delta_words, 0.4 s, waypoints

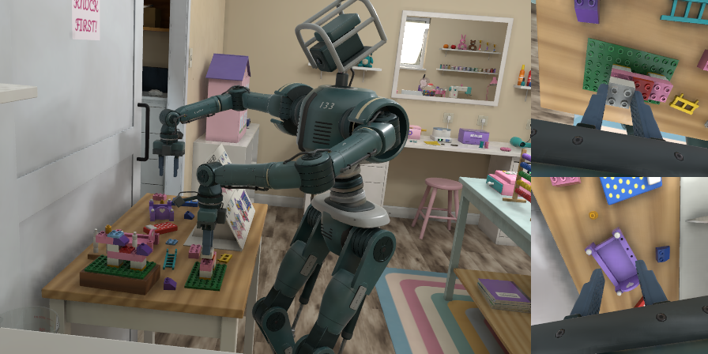R -329 485 1894, 1 100 1, 100 0 -5, 42. L -118 544 1332, 0 100 0, 5 0 100, 30. Base. Camera 638, 2 24 97, 100 -8 0

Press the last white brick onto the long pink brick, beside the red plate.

L down 15 tipaway 0 close 30 B500500500
